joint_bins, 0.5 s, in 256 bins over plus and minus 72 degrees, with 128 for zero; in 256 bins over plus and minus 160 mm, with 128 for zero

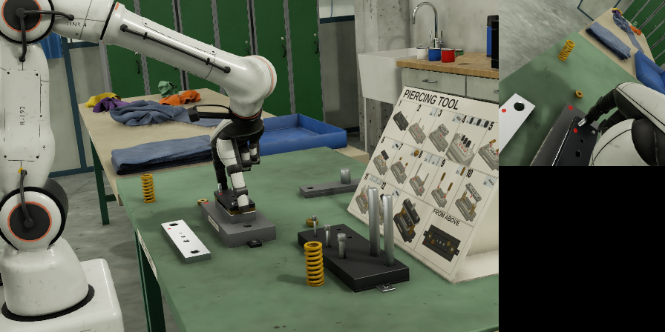R joints 5 1 117 15 85 -136, 463 96 75, 0 1 -100, 0 100 1, 95, tips 20 -14 176, 21 139 177, 9 64 89, -14 60 79, -31 60 72. Torso joints 397. Base. Camera 128 -1206 469, 27 93 -24, 95 -30 -9

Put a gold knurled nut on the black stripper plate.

128 126 124 124 134 130 188 129 125 127 129 136 126 128 125 138 128 127 135 127 127 133 128 128 128 128
